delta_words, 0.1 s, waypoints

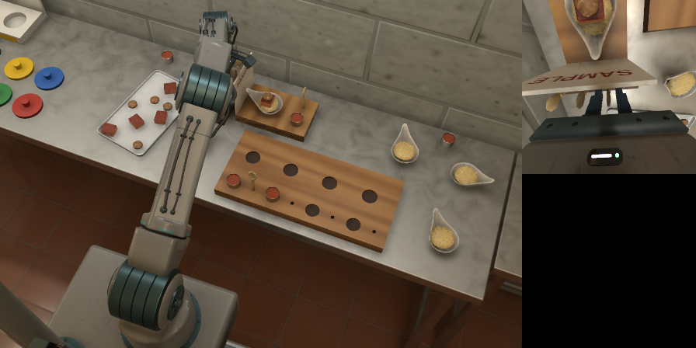R -117 1202 1034, 1 100 1, -39 1 -92, 24. Base. Camera 1279, -1 85 53, 100 1 0

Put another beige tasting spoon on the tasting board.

R right 1 down 11 tipaway 0
